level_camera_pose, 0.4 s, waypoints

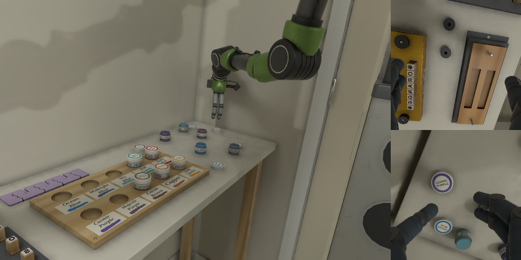R 106 293 1136, -1 100 -3, 3 -3 -100, 46, tips 0 -32 145, 12 31 147, -12 32 147. L -460 260 159, 10 99 3, 86 -7 -50, 126, tips 0 75 145, 12 -74 147, -12 -74 147. Base. Camera 378, 3 31 95, 100 -8 0
R527573534499600497503497400046t500500500i500500500m500500500 L385565290510599503586493450126t500500500i500500500m500500500 B500500500

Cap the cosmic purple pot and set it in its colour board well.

R531576540500600498503498400046 L385565290510599503586493449126
